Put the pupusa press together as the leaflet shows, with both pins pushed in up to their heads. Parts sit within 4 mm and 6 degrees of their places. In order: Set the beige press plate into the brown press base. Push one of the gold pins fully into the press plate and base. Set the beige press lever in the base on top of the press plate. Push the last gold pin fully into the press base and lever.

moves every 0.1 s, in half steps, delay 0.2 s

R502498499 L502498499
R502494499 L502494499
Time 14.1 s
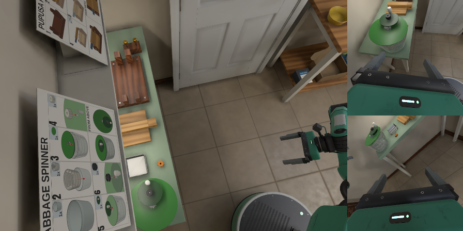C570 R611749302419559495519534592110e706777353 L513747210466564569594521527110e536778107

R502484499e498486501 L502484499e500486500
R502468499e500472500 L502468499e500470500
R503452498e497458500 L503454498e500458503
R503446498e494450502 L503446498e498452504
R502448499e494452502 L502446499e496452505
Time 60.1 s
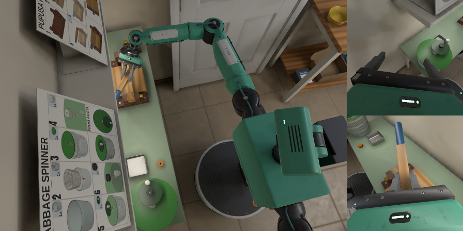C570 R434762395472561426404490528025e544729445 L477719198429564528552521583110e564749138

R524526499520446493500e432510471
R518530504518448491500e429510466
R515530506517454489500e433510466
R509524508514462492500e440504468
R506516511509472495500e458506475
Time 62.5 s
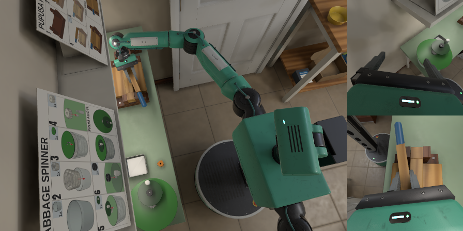C570 R441774402526576440408500460025e520734434 L477719198429564528552521583110e564749138

R490496500500510500500
R490496500500510500500
R490498500500510500500
R490498500500510500500
R490498500500510500500
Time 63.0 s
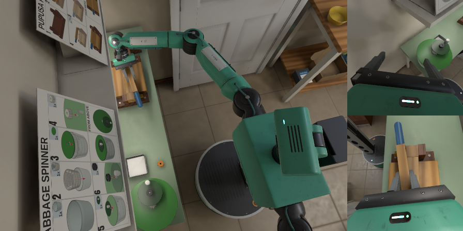C570 R438774402522576439406500466025e519734434 L477719198429564528552521583110e564749138

R490496500500508500500
R490496500500508500500
R491496502501508502500
R491498502500508503500
R491498502498508501500
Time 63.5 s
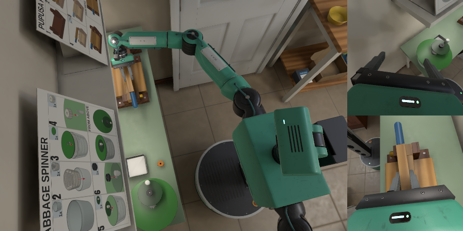C570 R434774403517576437403500474025e519734433 L477719198429564528552521583110e564749138

R494498505
R496496508
R500496510
R502498509
R502498509
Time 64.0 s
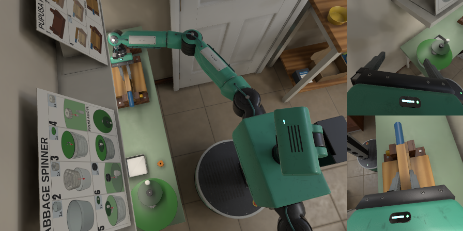C570 R432775405514576436402500478025e518734432 L477719198429564528552521583110e564749138

R500498510
R500498510
R499500506
R501504502
R503506500
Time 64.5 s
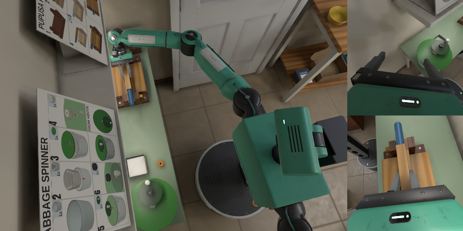C570 R432775408514576436402500478025e517734432 L477719198429564528552521583110e564749138

R504504499
hold
R503504500502500499500
hold
hold
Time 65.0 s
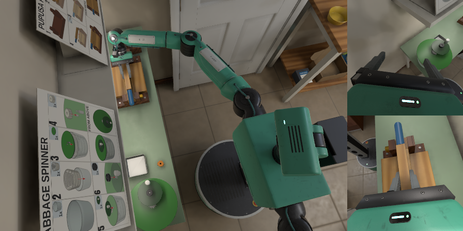C570 R431776408514576436402499478025e517735432 L477719198429564528552521583110e564749138

R503500500
R502498499500500500522
hold
hold
hold
R504496499
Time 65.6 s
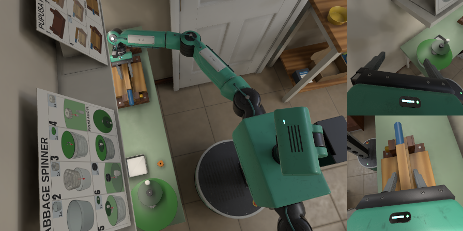C570 R431776408514575436402500478047e516735431 L477719198429564528552521583110e564749138

hold
R503496500500500503500
R500488507499500511500
R498476517496500521500
R497464525493500530500
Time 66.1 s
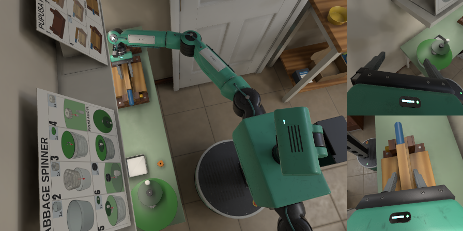C570 R431776408513576436402498478047e517735432 L477719198429564528552521583110e564749138

R497458535492504536500
R499458548498524524500
R505462562502544506503
R512470569500554497500
R516480571499556496500
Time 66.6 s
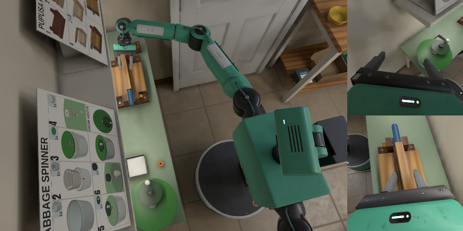C570 R430767418488574434404476490047e527733438 L477719198429564528552521583110e564749138

R519488574498556497500
R518492572494556499500
R518496572492556499500
R518498569490554500500
R515498569487554503500e557490515
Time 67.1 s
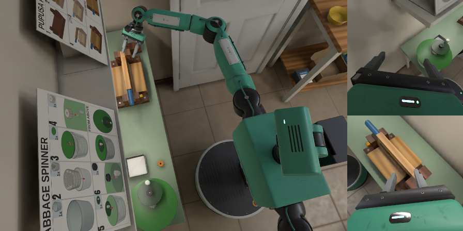C570 R434763438459573445410480540050e545728445 L477719198429564528552521583110e564749138

R514500567485554504500e553492510
R513502566482554506500e552494508
R510506563482550506500
R505508559480550510500
R498510550480548510500
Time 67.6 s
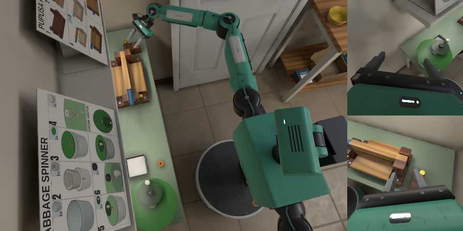C570 R437764456434565462441487580050e561725449 L477719198429564528552521583110e564749138

R491512537480542510500
R484512522482532509500
R482512509489520506500
R484510499495510504500
R489506496
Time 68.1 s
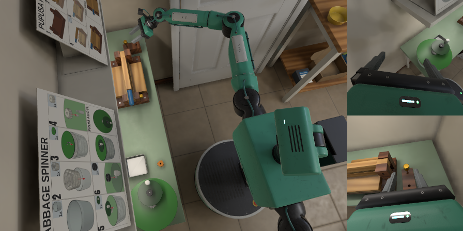C570 R434768467419554479475500597050e567724449 L477719198429564528552521583110e564749138

hold
R500496497
R502496499
R502498499500502500500
hold
hold
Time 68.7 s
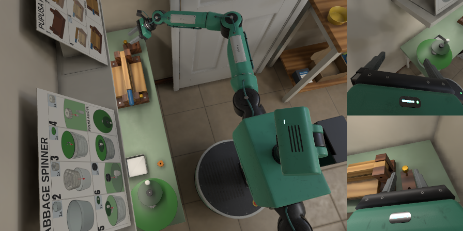C570 R432769467418553481478501598050e565724449 L477719198429564528552521583110e564749138

hold
R486504495
R471512492
R467516490498500501500
R471514492
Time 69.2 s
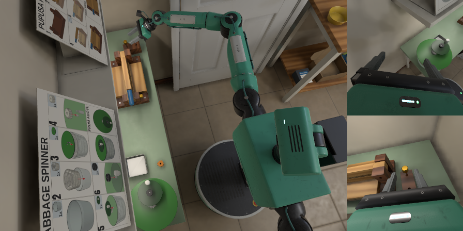C570 R431770466417553482479501598050e564725449 L477719198429564528552521583110e564749138

R480510493
R488508494
R495502496
hold
hold
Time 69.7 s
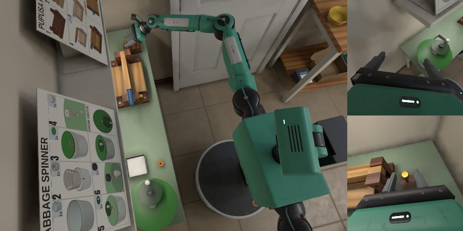C570 R424774465417553481479501598050e557727448 L477719198429564528552521583110e564749138

R502496499500502500460
R502496499500502500460
R503498498501500502462
hold
hold
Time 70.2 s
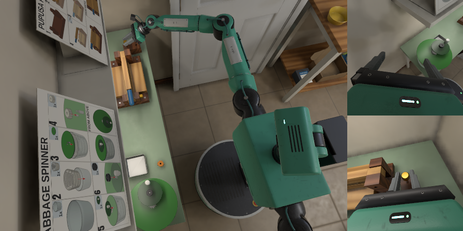C570 R423774465417553482480502598021e556727448 L477719198429564528552521583110e564749138

hold
R503480500
R503462500
R502444499
R503436498499500498500
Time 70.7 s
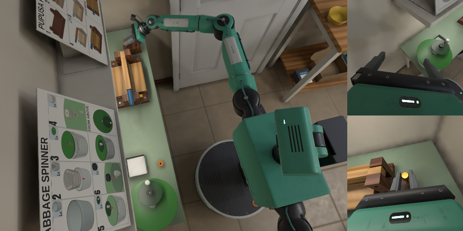C570 R423773465417552482479501598021e557727448 L477719198429564528552521583110e564749138

R504444499492504496500
R508460501484510495500
R517474502473518491500
R525480503463522485500
R531488501458526482500e512502503
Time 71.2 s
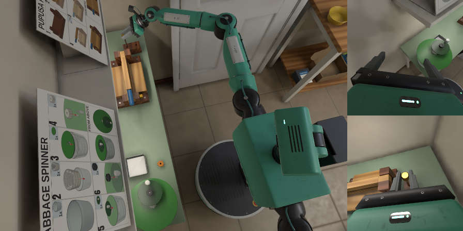C570 R424760465418554481483508598021e558725448 L477719198429564528552521583110e564749138

R532492498455528481500e516500501
R532496496455530481500
R534500494457530480500
R534502492457530480500
R534504492457532480500
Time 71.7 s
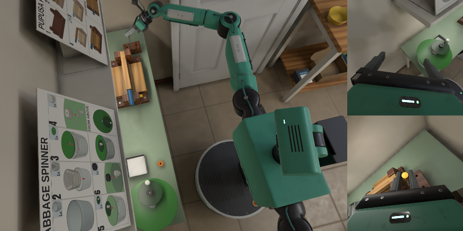C570 R431758465422559479510544589021e563724449 L477719198429564528552521583110e564749138

R534506492457532480500
R533506490459532479500
R533508490460534480500
R531508488460534480500
R531510488459534479500
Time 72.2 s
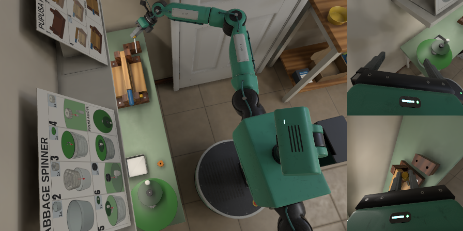C570 R439760464428565476543569558021e568720449 L477719198429564528552521583110e564749138

R533510487460534478500e514490499
R531510488461536479500
R531510488463536478500
R530512487462536476500
R530512487463536478500
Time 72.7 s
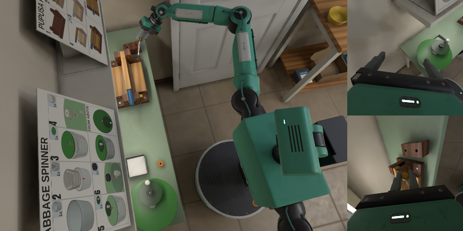C570 R447764461433569474569572513021e573716449 L477719198429564528552521583110e564749138

R530512487463538478500
R529512488465538477500
R529512488465538477500
R526512488465538477500
R523512487467538477500
